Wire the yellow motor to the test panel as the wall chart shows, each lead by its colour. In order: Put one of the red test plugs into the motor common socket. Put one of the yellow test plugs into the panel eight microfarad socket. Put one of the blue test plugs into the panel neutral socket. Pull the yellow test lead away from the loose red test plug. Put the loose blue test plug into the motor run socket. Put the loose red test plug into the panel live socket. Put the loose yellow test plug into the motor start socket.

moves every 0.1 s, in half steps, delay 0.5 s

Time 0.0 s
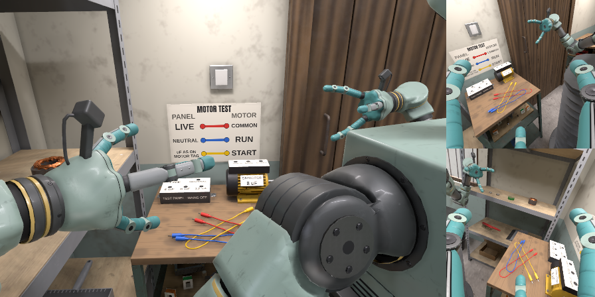C520 R577548441405509471475529592142t500418647i571541647m429541647e656597419 L475546343554518583582465455142t500582647i571459647m429459647e456603279

R503498499 L503498499
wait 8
L503500493t500499500i499501500m501501500
L511516476500498500500t500491500i492505500m508505500
L522536457500494500500t500488500i490506500m510506500
R502498496 L532554442502492501500t500489500i490505500m510505500
L534558437500492500500t500492500i490505500m509505500
L527544451500494500500t500494500i490505500m510506500
Lt500495500i491506500m509506500
L508510488t500495500i491506500m509506500
Lt500493500i490506500m510505500
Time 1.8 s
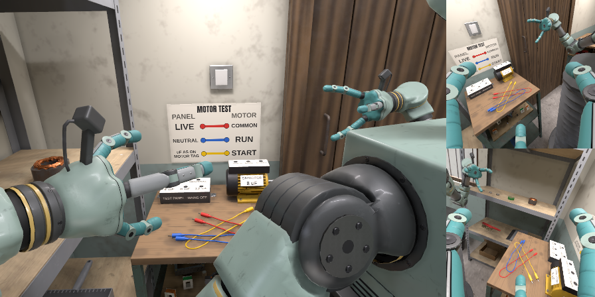C520 R577549441405509471475529592142t500418647i571541647m429541647e656597419 L476549340552518583582464456127t500572647i562464647m438464647e461607277

Lt500492500i490506500m510505500
Lt500491500i490506498m510505498
Lt500492500i490506493m510506494
Lt500492500i490506489m510506490
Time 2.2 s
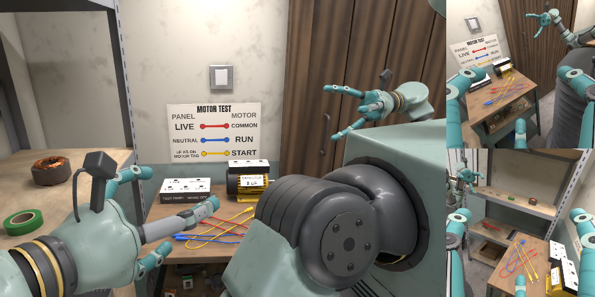C520 R577548441405509471475529592142t500418647i571541647m429541647e656597419 L480556333549517585584465459104t500563647i551471647m449471647e469613274

L504496497t500492499i490506488m511506488
Lt500489493i490505492m510506491
Lt500488490i490505497m509505496
L502496496t500487488i491505499m508505499
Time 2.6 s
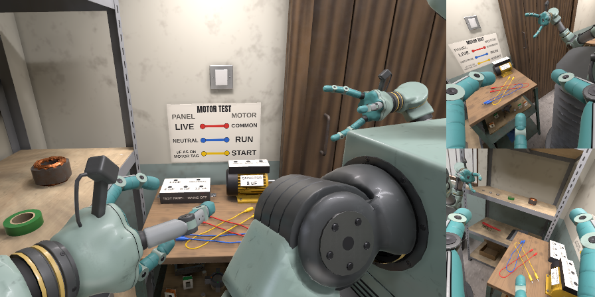C520 R577549441405509471475529592142t500418647i571541647m429541647e656597419 L480556333550518585584464459082t500555647i540477646m460476646e469613274

Lt500489492i489506500m511506500
Lt500492496i495503500m505503500
Lt500494499i495503500m505503500
Lt500495499m503502499
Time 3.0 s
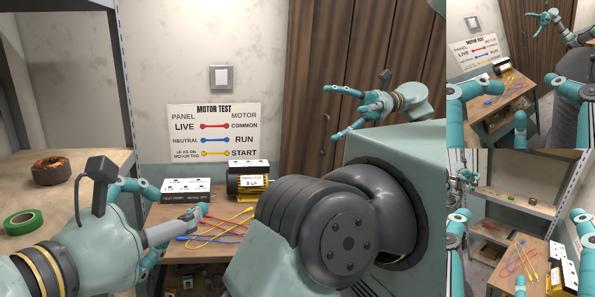C520 R577549441405509471475529592142t500418647i571541647m429541647e656597419 L480556332550518585584464459050t500541643i525485633m475485633e469613274

Lt500495500
Lt500493500m502501500
Lt500494500
Lt500495500
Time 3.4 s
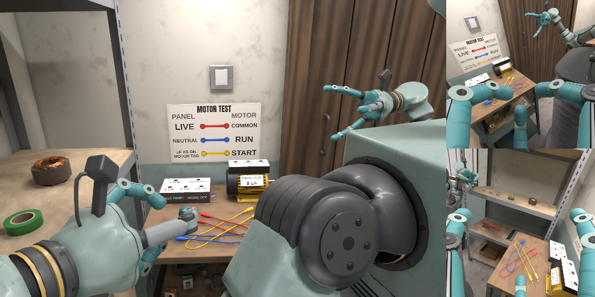C520 R577549441405509471475529592142t500418647i571541647m429541647e656597419 L480556332550518585584464459027t500528633i516491633m484490633e469613274

R501494498 L503494499t500498499i497502498m503502498
R501482498e499486502 L503484499t500494496i490506493m509506493e500486500
R501468498e499470502 L503468499t500498499i497502498m503502498e500470500
R503450499e499452502 L502450496t500499501i503498502m497498502e498452499
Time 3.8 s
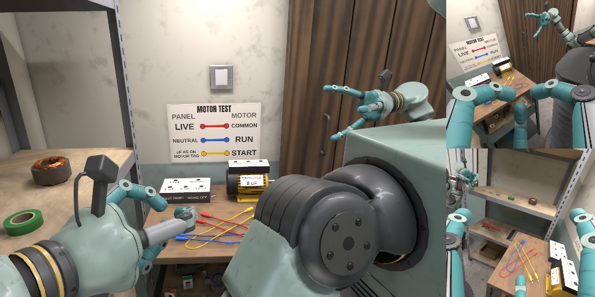C520 R577549441405509471475529592142t500418647i571541647m429541647e656597419 L480556332550518585584464459018t500520633i513492633m487492633e469613274

R504434497e498440504 L502436496e491438500
R504430497e497436505 L502430496e490434502
R502432496e498436504 L501432498e493436501
R501438498e499440502 L503436499e497438501
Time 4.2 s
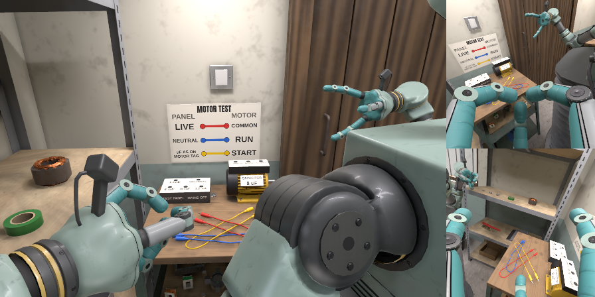C520 R577548441405509471475529592142t500418647i571541647m429541647e656596420 L480555332550518585584464459005t500514631i508495629m492496629e469611274

R501440498e500442500 L503440499e500442500
R501440498e500442500 L504440497e499442502
R503440499e500442500 L502440496e499442502
R503440499e500442500 L502442496e502442501
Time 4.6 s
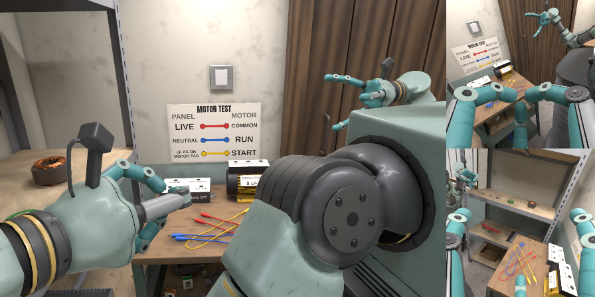C520 R577538441405509471475529592142t500418647i571541647m429541647e656586420 L480546332550518585584464459013t500515632i512493632m488493632e467602274

R504440497e500442500 L501442498e502442501
R502442496e499444497 L503444499e502444501
R502442496e498444499 L503442499e502444501
R501446498e499446497 L503444499e504446500
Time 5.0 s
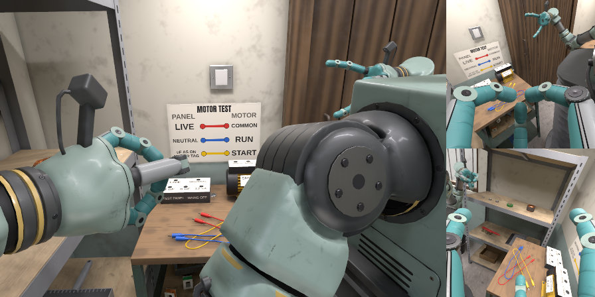C520 R577529441405509471475529592142t500418647i571541647m429541647e656577420 L480537332550518585584464459013t500515632i513492632m487493632e467593274

R501454498e501450494 L501452498e512452499
R501468498e501464494 L502468496e513466500
hold
hold
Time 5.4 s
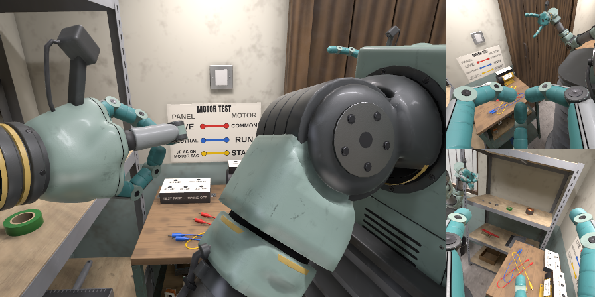C520 R577520441405509471475529592142t500418647i571541647m429541647e656569420 L480528332550518585584464459013t500515632i513492633m487493632e467584274

hold
hold
R503496499
hold
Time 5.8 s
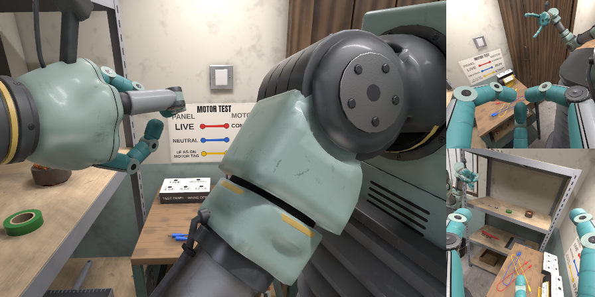C520 R577514441405509471475529592142t500418647i571541647m429541647e656563420 L480522332550518585584465459013t500515632i513492633m487493632e468578274

hold
L503496499 B498495495
B494484482
B487469464
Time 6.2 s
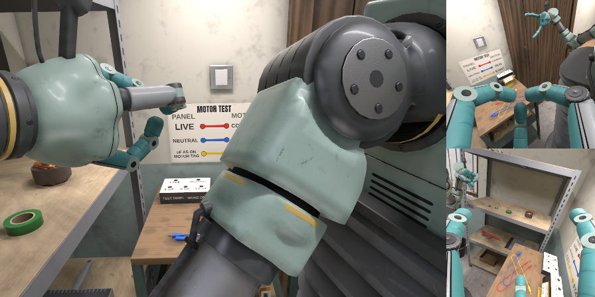C520 R577514441405509471475529592142t500418647i571541647m429541647e656562419 L480521332550518585584464459013t500515632i513492633m487493632e469578274

B482456449
B478447440
L520490496501500503500 B477446439
B479451445
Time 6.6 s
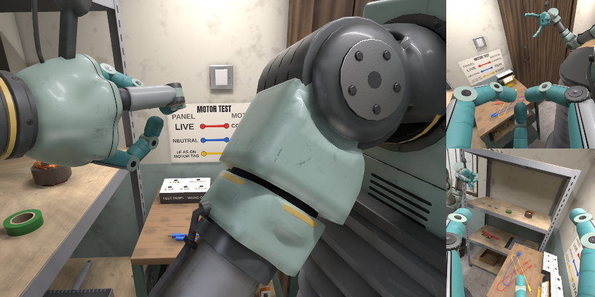C520 R578514441404510472476529593142t500418647i571541647m429541647e657562419 L480522333550517585583464458013t500515632i513492633m487493632e470578274

L487500494 B485463458
B492479475
B499496487
B507511482
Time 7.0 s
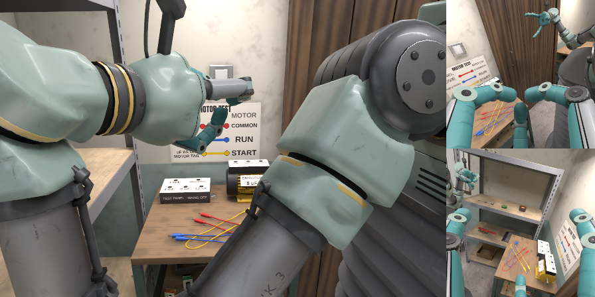C520 R622514437401509488491529595142t500418647i571541647m429541647e695562401 L508521346563518575576465445013t500515632i513492633m487493632e485578291

B515522466
B523531447
B529536436
B531539431
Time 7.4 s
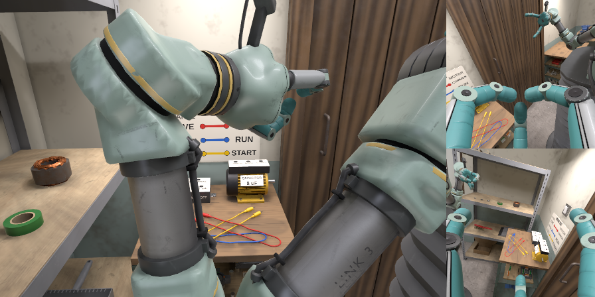C520 R643514431400509497499529596142t500418647i571541647m429541647e711562391 L522520350569518570571465438013t500515632i513492633m487493632e495578297

B530537433
B526533440
B520526454
B512516472
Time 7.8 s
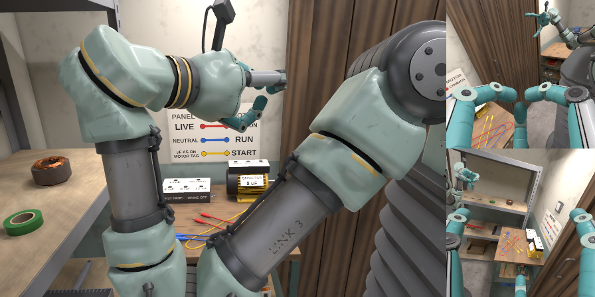C520 R644513433401509509512529595142t500418647i571541647m429541647e709562385 L513521369578517560562465430013t500515632i513492633m487493632e481578320

hold
hold
hold
hold
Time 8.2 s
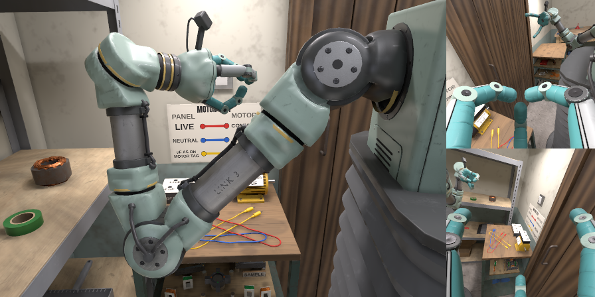C520 R648514438404510524526530592142t500418647i571541647m429541647e706562378 L509521394586518547550464421013t500515632i513492633m487493632e472578346

hold
hold
hold
hold
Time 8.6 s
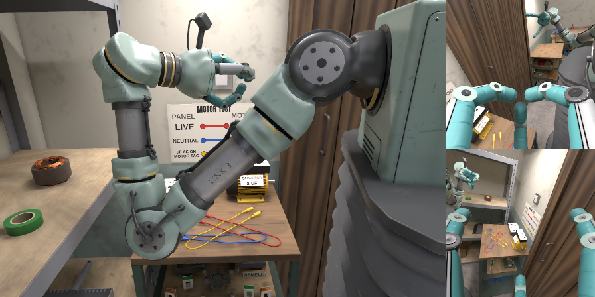C520 R651513436404509528529529591142t500418647i571541647m429541647e705562376 L511521397588518545548465420013t500515632i513492633m487493632e469578355

hold
hold
hold
hold
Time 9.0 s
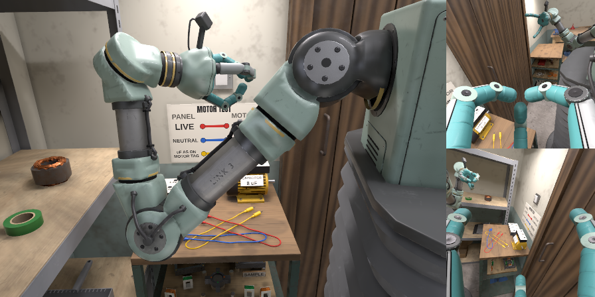C520 R650514437404509527529529591142t500418647i571541647m429541647e705562376 L509521398588518545548465420013t500515632i513492633m487493632e469578355

hold
hold
hold
L502496496500502500500
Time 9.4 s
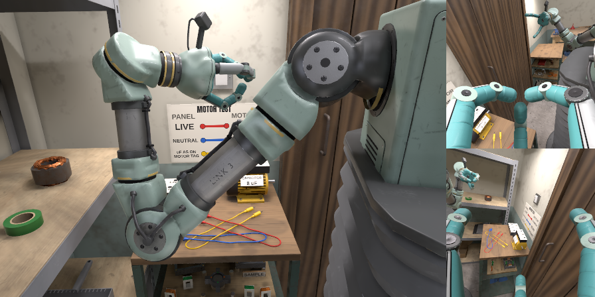C520 R650513437404509527529529591142t500418647i571541647m429541647e705562376 L510521397588518545548465420013t500515632i513492633m487493632e469578355

L503496495498504499500
L505494494497508496500
L507492494496510494500
L510490494494514493500e495494506
L512486493491518491500e491492505
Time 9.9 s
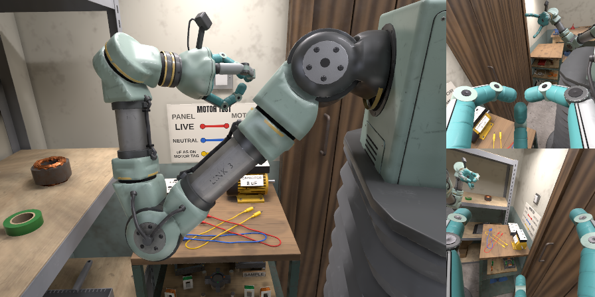C520 R650514437404509527529529591142t500418647i571541647m429541647e705562376 L510521398588518545548465420013t500515632i513492633m487493632e469578355

L515484492490522489500e489488506
L516480490486526487500e487488509
L516478490485530484500e488488512
L514474489482534483500e487486514
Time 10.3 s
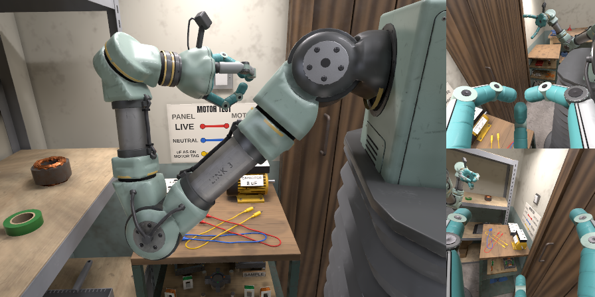C520 R650514437404509527529529591142t500418647i571541647m429541647e705562376 L510520397590517541544463418013t500515632i513492633m487493632e469577356

L514472489479536479500e486484516
L512468488475540477500e483482516
L511464490472542476500e483482518
L508460493466544473500e483480521
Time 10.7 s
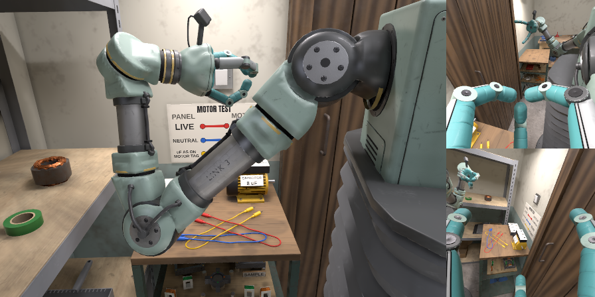C520 R650514437404509527529529591142t500418647i571541647m429541647e705562376 L513518396595514530533456416013t500515632i513492633m487493632e467576357

L504454497463546471500e481476522
L499452502458546471500e483476523
L494448508453548469500e481474522
L490446517447548466500e483474523
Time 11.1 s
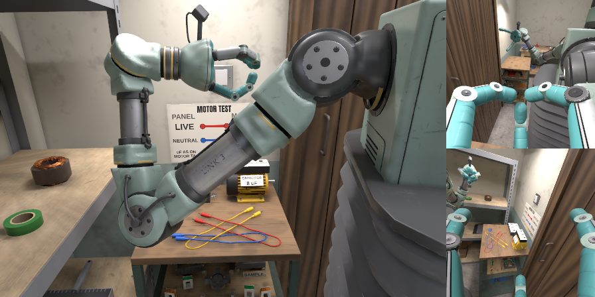C520 R650514437404509527529529591142t500418647i571541647m429541647e705562376 L515514394599506510511444418013t500515632i513492633m487493632e465573359

L486444531441548466500e482474525
L481444544437548466500e480472524
L479446559430548465500e481470526
L476452575426546465500e482470525
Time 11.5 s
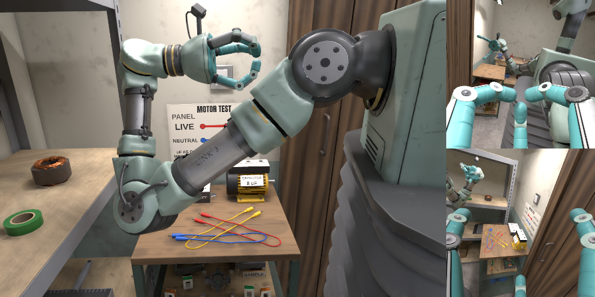C520 R650514437404509527529529591142t500418647i571541647m429541647e705562376 L515507393599491486484429431013t500515632i513492633m487493632e462570363

L474460594420544464500e482470525
L472470611415544464500e482468525
L474484629408542465500e482468525
L476502646403540466500e484466525
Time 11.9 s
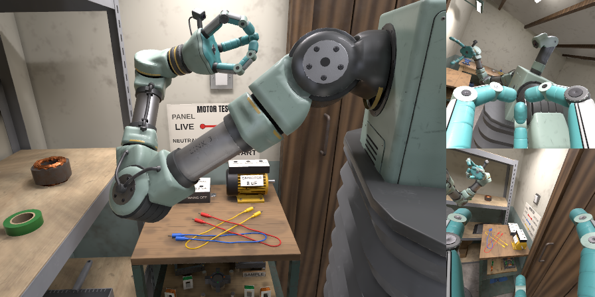C520 R650514437404509527529529591142t500418647i571541647m429541647e705562376 L513499397590471469459419458013t500515632i513492633m487493632e460567365

L478524660398536468500e484466524
L481550672393532469500e483464523
L483578678387530471500e483462523
L485608678385526472500e483458523
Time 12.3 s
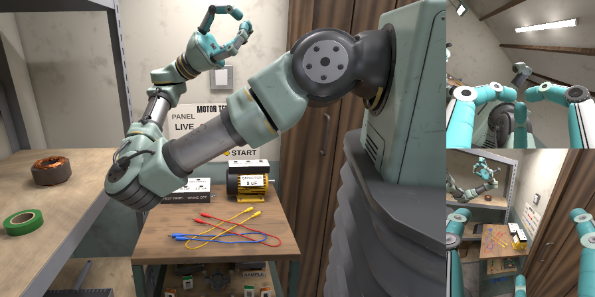C520 R650514437404509527529529591142t500418647i571541647m429541647e705562376 L508491412572438468438422511013t500515632i513492633m487493632e456561370

L484638674384522474500e483456523
L483664667382516478500e484454525
L484688656380510483500e486454529
L486706646379504489500e489458532
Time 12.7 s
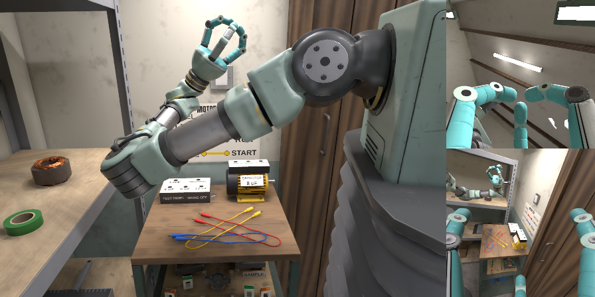C520 R650514437404509527529529591142t500418647i571541647m429541647e705562376 L505494438556417495435452559013t500515632i513492633m487493632e454555374

L497708629384500498500e493464534
L508692610394498505500
L523664588408498512500
L533634571420500515500
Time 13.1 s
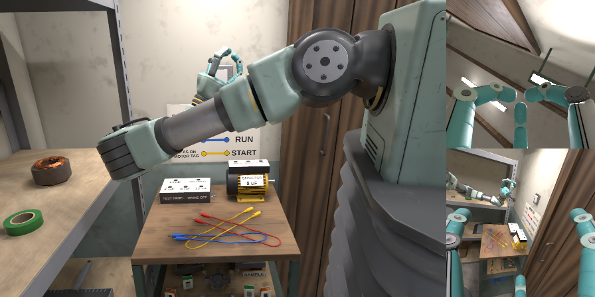C520 R650514437404509527529529591142t500418647i571541647m429541647e705562376 L502515466547421539441505581013t500515632i513492633m487493632e452549377

L539612558430502518500
L542598546435504520500
L544588538440504520500
L544582529441504521500
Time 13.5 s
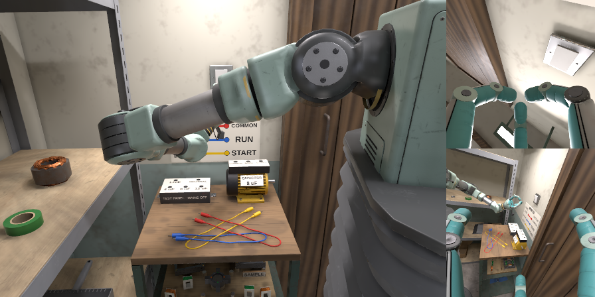C520 R650514437404509527529529591142t500418647i571541647m429541647e705562376 L502544486547451573442546568013t500515632i513492633m487493632e451545381

L542578520443504522500
L540574510443506522500
L535570501445506523500
L532564493447506524500e514494540
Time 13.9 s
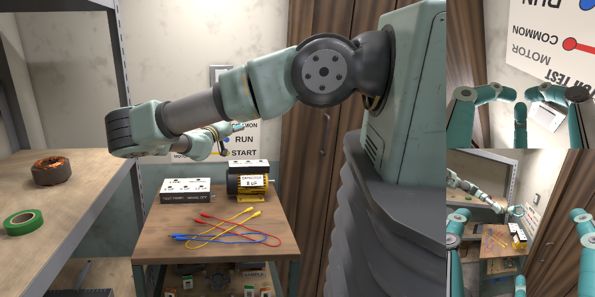C520 R650514437404509527529529591142t500418647i571541647m429541647e705562376 L508567497551491586437564544013t500515632i513492633m487493632e452544388

L527560486447506524500e514492540
L520552481449506524500
L516546475450506527500
L510542469453506529500
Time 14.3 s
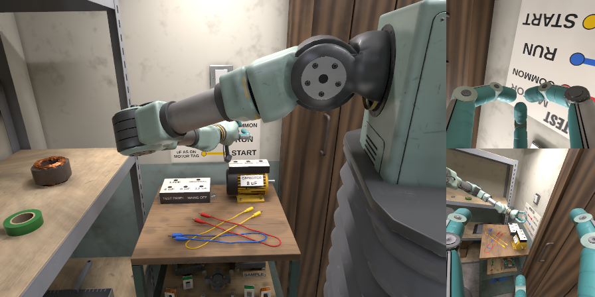C520 R650514437404509527529529591142t500418647i571541647m429541647e705562376 L514580501552522583431567525013t500515632i513492633m487493632e454545392

L507534466456506528500
L499528464458506529500
L496522463460506530500
L491516463462506529500
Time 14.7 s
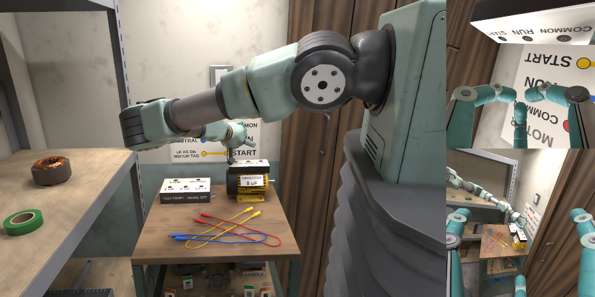C520 R650514437404509527529529591142t500418647i571541647m429541647e705562376 L518590499550550571423563510013t500515632i513492633m487493632e456544398

L487510463464506529500
L482504463466506530500
L478496463470506530500
L474492466472506531500
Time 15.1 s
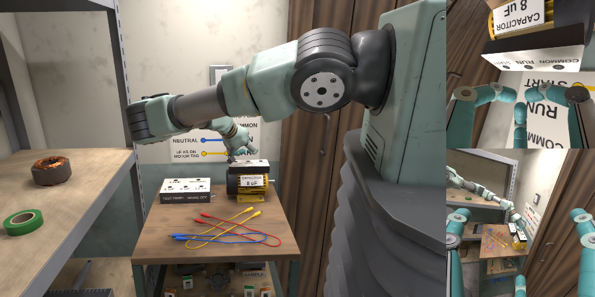C520 R650514437404509527529529591142t500418647i571541647m429541647e705562376 L519596495544569558415553500013t500515632i513492633m487493632e457542401

L473488468475506530500
L472484471477506529500
L471482473480506528500
L470480475483506527500
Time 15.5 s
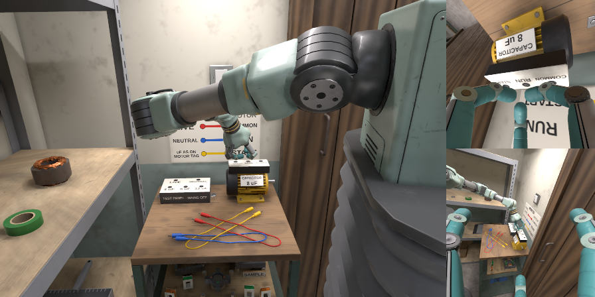C520 R650514437404509527529529591142t500418647i571541647m429541647e705562376 L516599489533585541408539494013t500515632i513492633m487493632e459541405

L471478477485506526500
L470476479485506526500
L471476482486506524500
L474476485490504522500
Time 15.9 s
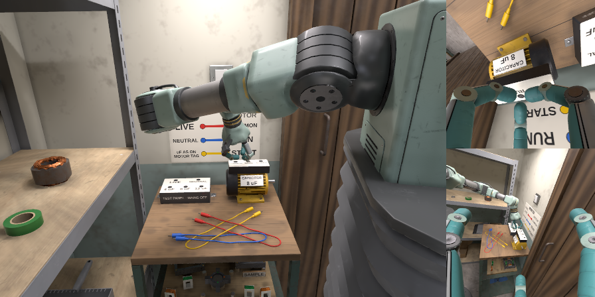C520 R650514437404509527529529591142t500418647i571541647m429541647e705562376 L512599484520594528403523492013t500515632i513492633m487493632e461538409

L475476488491504520500
L478478490493504519500
L480478491492504516500
L482480491495504515500
